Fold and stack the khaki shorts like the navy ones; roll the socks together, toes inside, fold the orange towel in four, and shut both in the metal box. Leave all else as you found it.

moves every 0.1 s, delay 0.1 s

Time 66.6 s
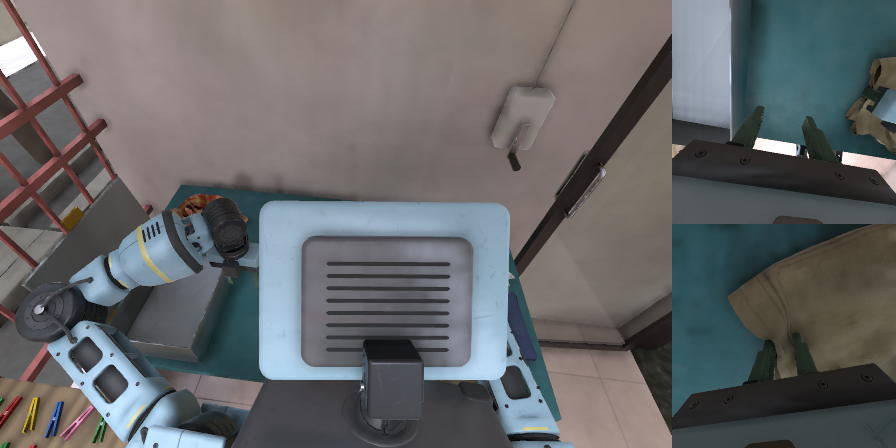C548 R503710367509600499599491486024e569646339 L446673363500600500599500487054e384632320

R505503499499500497500
R506503499500500497490
R505503499500500497490
R505503500499500498496
R504503500
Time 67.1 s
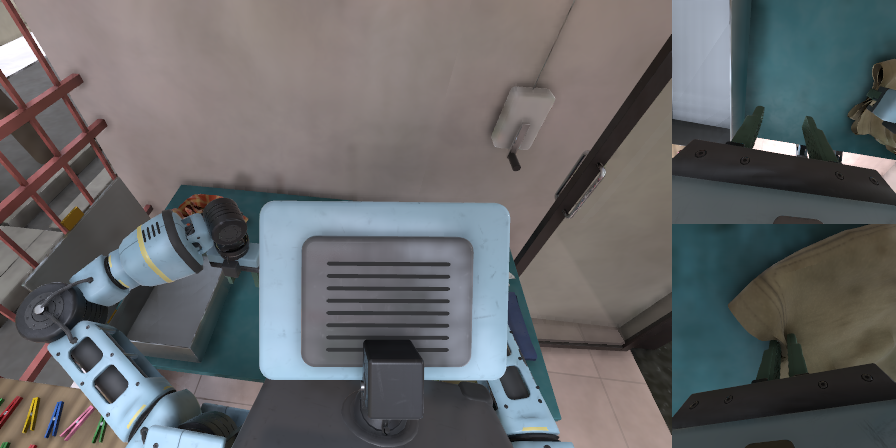C548 R505709367513599499598487486008e568645339 L446673363500600500599500487054e384632320

hold
hold
R502503500
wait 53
R504496500501500503500
R506489499501500506500
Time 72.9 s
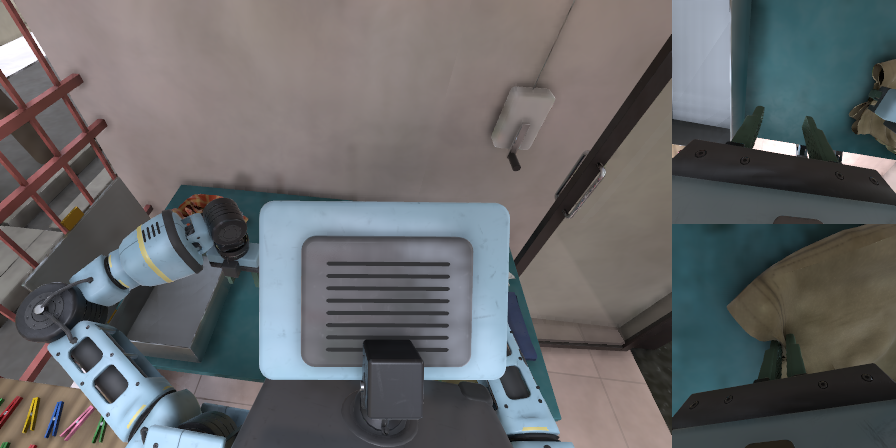C548 R506709367513599498598487487008e569645339 L446673363500600500599500487054e384632320

R507483499501500508500
R506480500501500509500e525490499
R506478500501500510500
R507476500501500511500
R509475500502500511500
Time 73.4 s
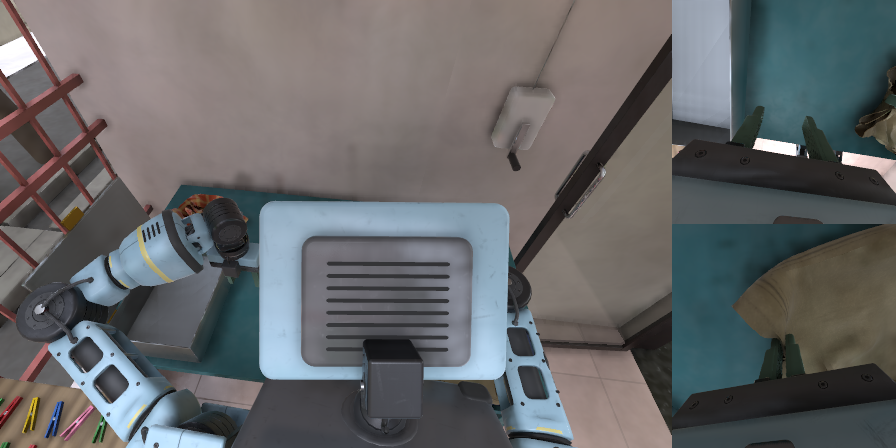C548 R509699367496600500599504486007e581642339 L446673363500600500599500487054e384633320

R509476499502500512500
R511476499502500513500
R513476499502500514500
R515476499502500515500e538502488
R518475498502499515500e540503485
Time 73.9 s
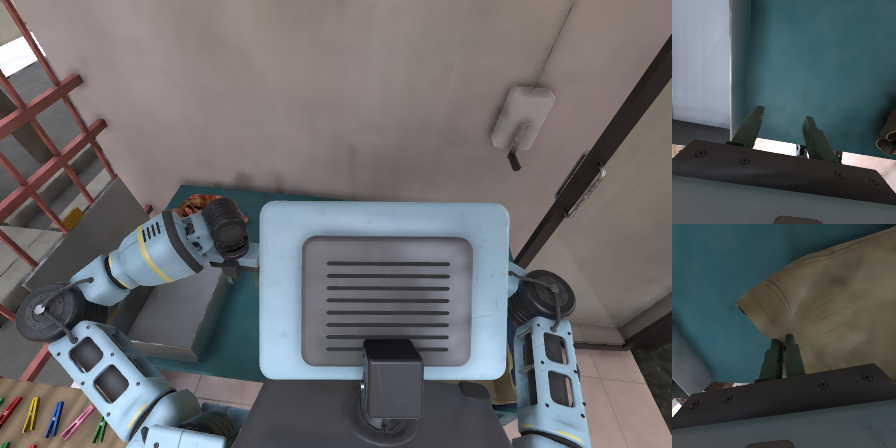C548 R515686366472596504595528487007e599641336 L446673363500600500599500487054e384633320

R522475498502500516500e541505482
R524477498502500516500
R525478498502500516500
R526480497502500516500
R526484497502500516500
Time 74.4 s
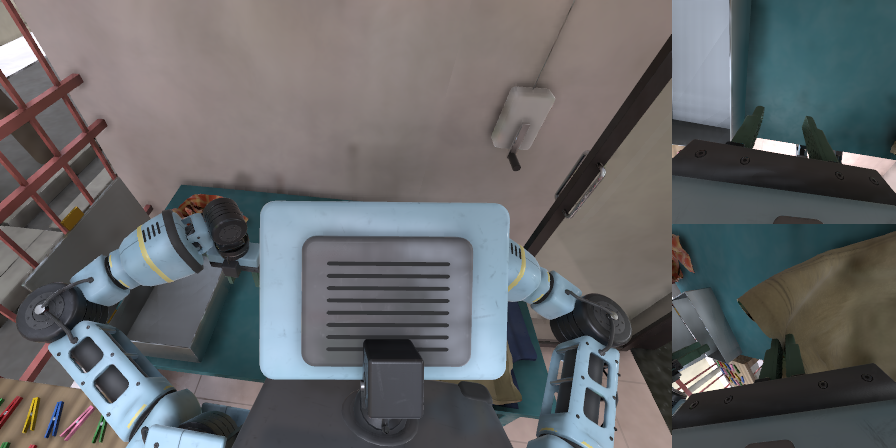C548 R528673365445583508582556489007e622645326 L446673363500600500599500487054e384633320

R526487497502500516500
R527489497502499515500
R527491497502499514500
R527492498501500514500
R527493498501500513500e520513472
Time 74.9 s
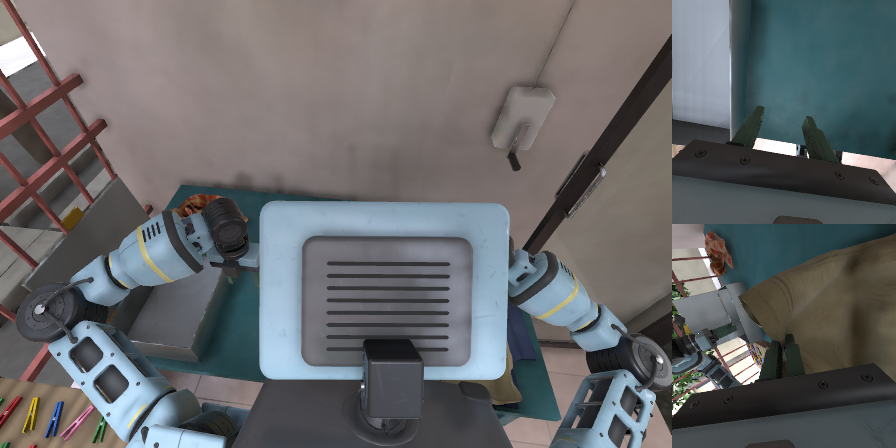C548 R543667364423564510563577492007e638655311 L446673363500600500599500487054e384633320

R527494498502500513500e518511472
R526494497502500512500
R524494497501500511500
R522494498501500511500
R520495498502500510500
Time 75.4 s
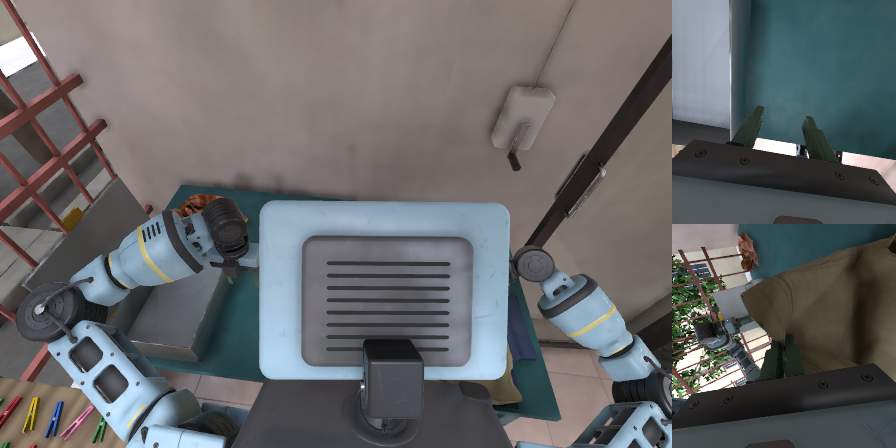C548 R557663362411544512544590494007e647661297 L446673363500600500599500487054e384632320

R518496498501500509500
R511497499500500505500
hold
hold
hold
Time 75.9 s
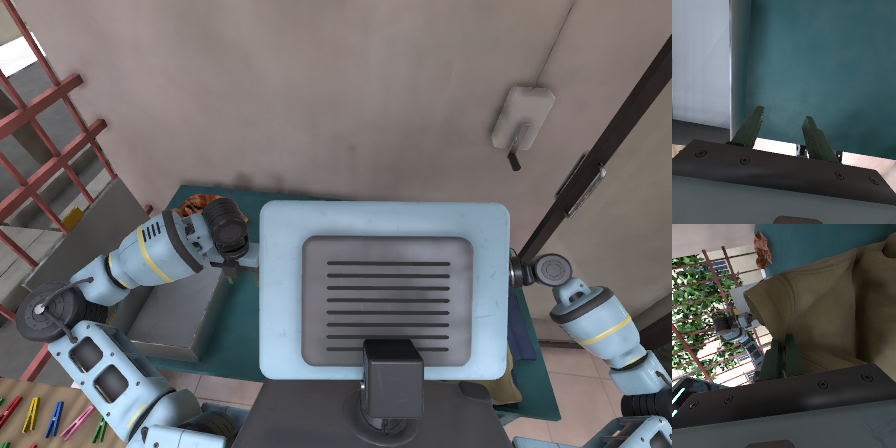C548 R563662362407535512534594495007e650664290 L446673363500600500599500487054e384632320

hold
hold
R500500500500500501500
hold
hold
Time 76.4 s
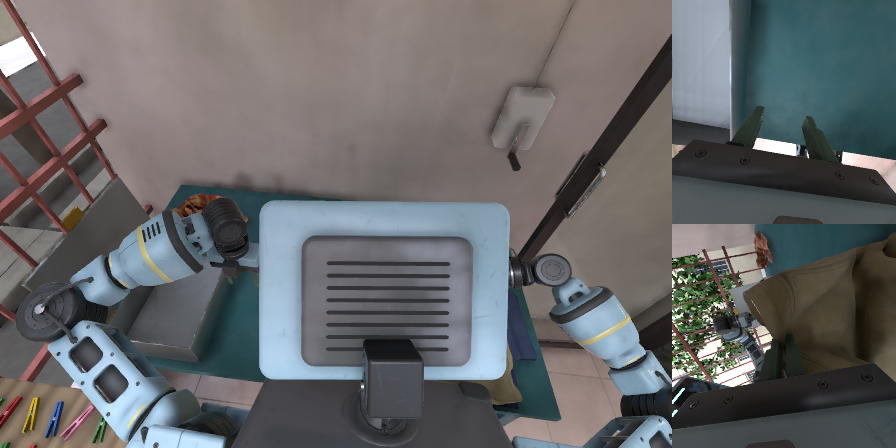C548 R563662362407534512534594495007e650664291 L446673363500600500599500487054e384632320

hold
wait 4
R508503499501500501500
R518507498501500503500
R525509497500500504500
R527509497500500504500e506501484
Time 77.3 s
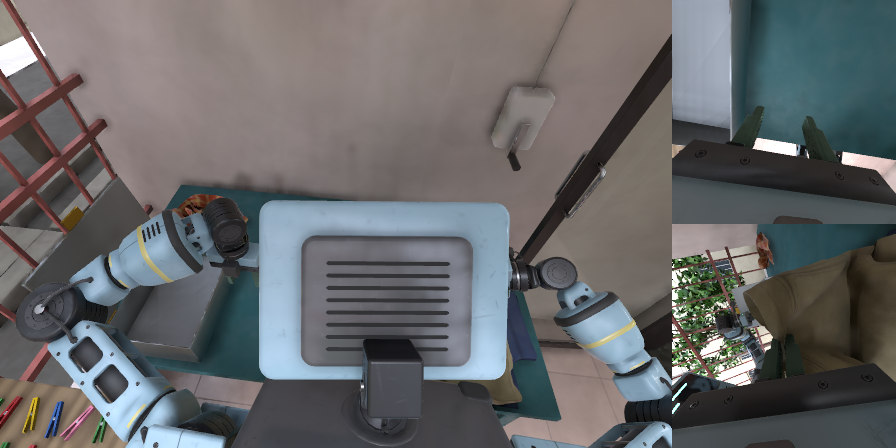C548 R568664361406532513531595496007e651665288 L446673363500600500599500487054e384632320

R528510497501500504500e506500483
R530511497501500505500e505502484
R532512496501500505500e504503485
R532513496501500505500e503503487
R530514496501500505500e502503489
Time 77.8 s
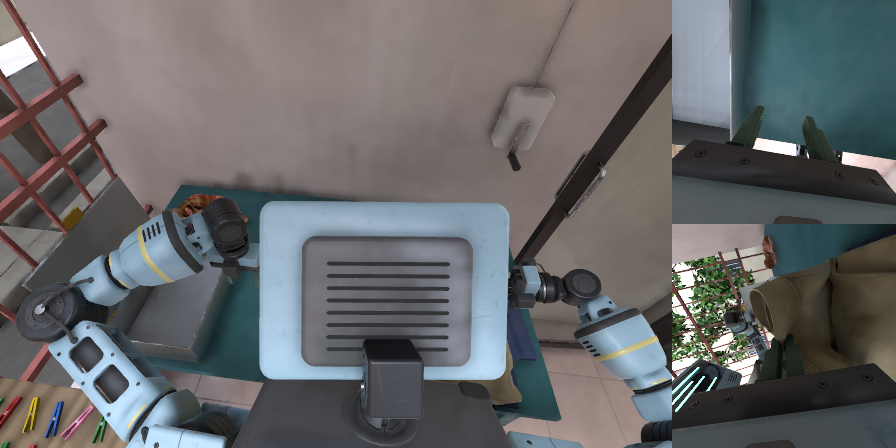C548 R585670359404523513523597497007e654667279 L446673363500600500599500487054e384633320

R529515497500500505500e501504492
R527517497500500502500e501502494
R525519497500500498500
R522519497499500496500
R520521497499500495500
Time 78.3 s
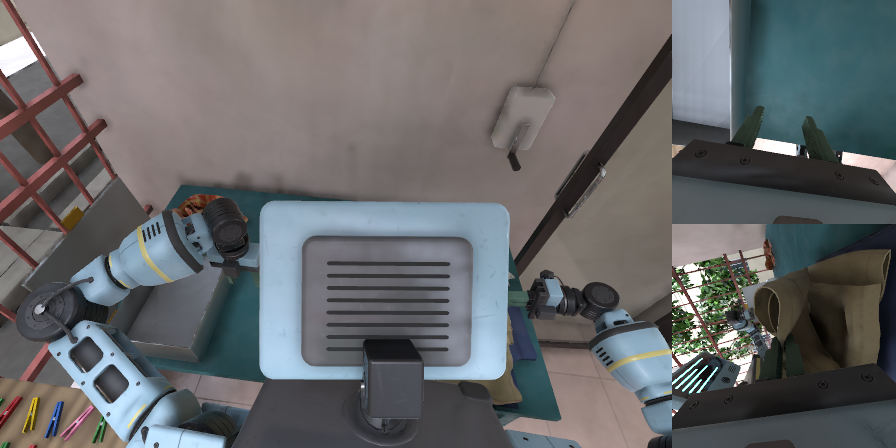C548 R600679358403520513520598497007e655668274 L446673363500600500599500487054e384633320

R519521497499500495500
R518520498499500496500
R516518498500500496500
R515517498500500496500
R514515499499500497500
